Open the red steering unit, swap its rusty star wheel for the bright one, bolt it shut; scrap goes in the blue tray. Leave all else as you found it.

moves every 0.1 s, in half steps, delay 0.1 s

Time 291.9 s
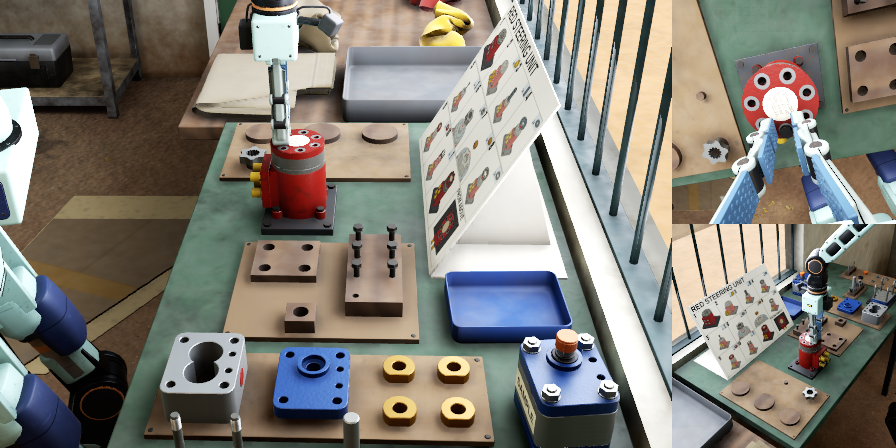C532 R476639539500600500482500402019e414509523

R497502494499602501489
R499500499500518500500
R502500504500430500500
R503498506500388500500
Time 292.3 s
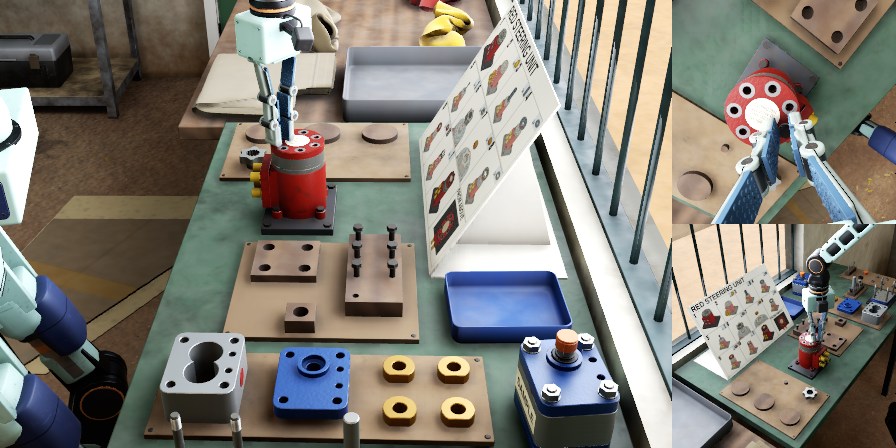C532 R476640538500600500446500416013e413509524

R503498506500380500500
R500498506501382499495
R500498506501382499500
R497498506501382499500
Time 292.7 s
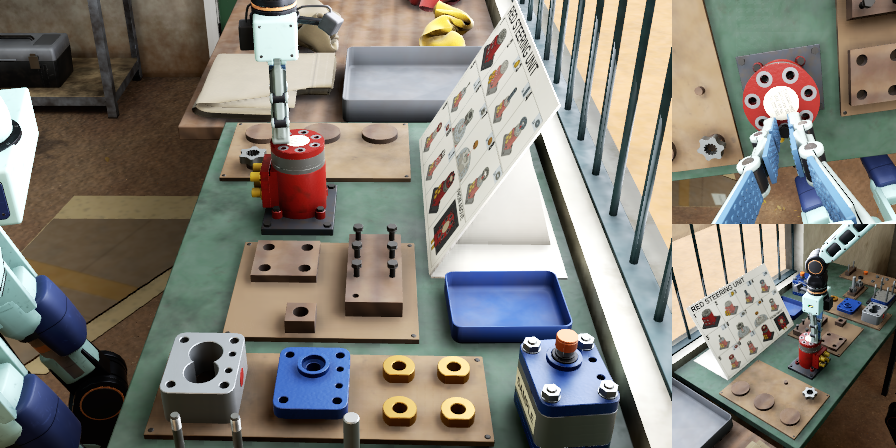C532 R476640540500600500542500409012e415509519

R496498504500382500500
R496498504500380500500
R496498502501390501500
R497498500501430501500
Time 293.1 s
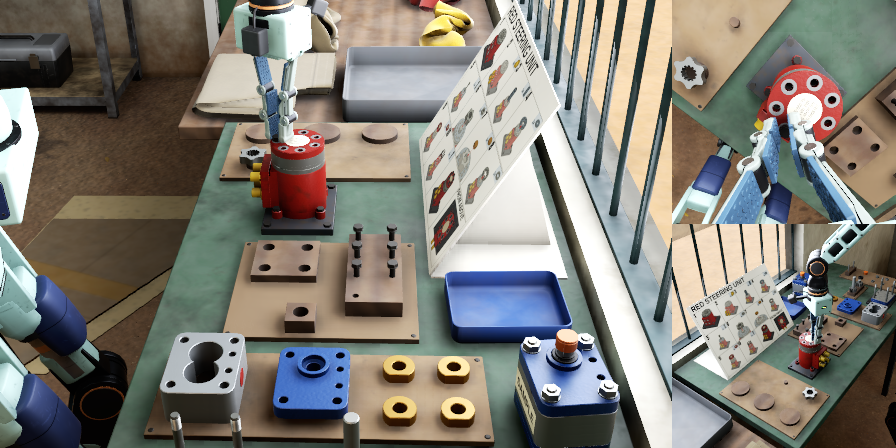C532 R475640541500600500593500464012e417509513

R500500500500486500510
R503500500500546500507
R504500498500594500500
R504500496500614500500
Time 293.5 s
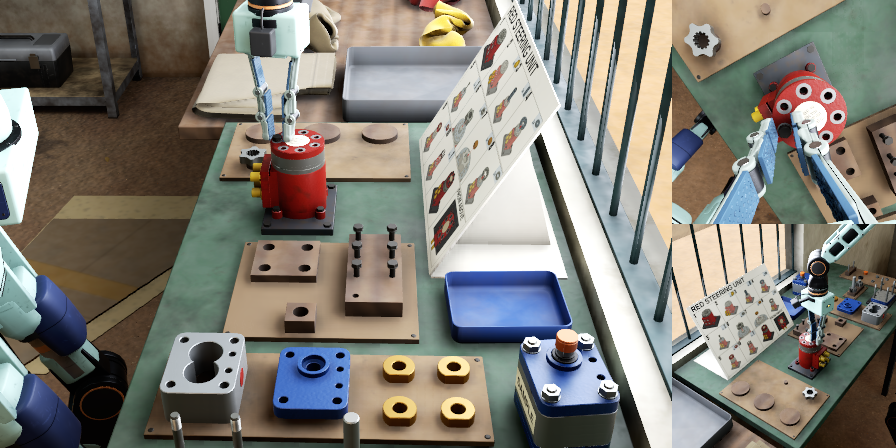C532 R475640541500600500592500460019e417509515

R504500496500620500500
R504500496500618500500
R503500494500620503500
R500500494501618501500
